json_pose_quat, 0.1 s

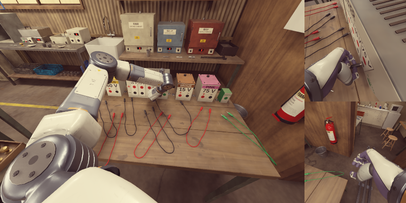R 525 -289 303, 42 28 -86, 55 -84 0, 22, tips 15 29 124, 21 65 126, 4 65 125, -12 66 122, -28 68 109. L 627 421 36, 52 5 -86, 56 -78 29, 1, tips 15 -35 106, 19 -56 108, 6 -45 62, -10 -43 56, -22 -42 51. Base. Head 39 41. Camera 115 53 546, 59 47 -66, 62 -78 0
{"right": {"position": [0.525, -0.289, 0.303], "rotation": [0.077, -0.925, -0.276, -0.251], "gripper": 0.022, "thumb": [0.015, 0.029, 0.124], "index": [0.021, 0.065, 0.126], "middle": [0.004, 0.065, 0.125], "ring": [-0.012, 0.066, 0.122], "little": [-0.028, 0.068, 0.109]}, "left": {"position": [0.627, 0.421, 0.036], "rotation": [0.068, 0.906, 0.327, 0.260], "gripper": 0.001, "thumb": [0.015, -0.035, 0.106], "index": [0.019, -0.056, 0.108], "middle": [0.006, -0.045, 0.062], "ring": [-0.010, -0.043, 0.056], "little": [-0.022, -0.042, 0.051]}, "base": [0.000, 0.000, 0.000], "head": [0.674, 0.719]}

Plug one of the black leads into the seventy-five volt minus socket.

{"right": {"position": [0.525, -0.289, 0.302], "gripper": 0.021, "thumb": [0.015, 0.028, 0.124], "little": [-0.027, 0.068, 0.109]}, "left": {"position": [0.634, 0.422, 0.036], "rotation": [0.072, 0.908, 0.330, 0.248], "thumb": [0.020, -0.059, 0.091], "index": [0.024, -0.033, 0.089], "ring": [-0.010, -0.043, 0.057], "little": [-0.021, -0.041, 0.051]}}
